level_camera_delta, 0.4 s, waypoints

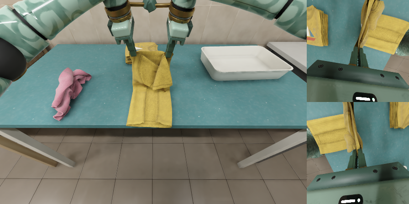R 57 217 434, -14 97 20, 0 -20 98, 4. L -76 215 440, 14 97 21, 1 21 -98, 4. Base. Head 0 49. Camera 417, 0 75 66, 100 0 0

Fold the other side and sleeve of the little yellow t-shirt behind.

R489501492501500500496 L500501493501500500496 B500500500 E500500
